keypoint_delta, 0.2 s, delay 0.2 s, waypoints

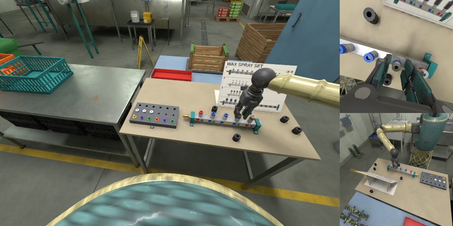R 400 540 483, -1 100 0, 99 1 -15, 35. Base. Camera 619, 0 74 67, 100 0 0

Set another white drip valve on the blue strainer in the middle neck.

R499497500507500498498499499 B500500500
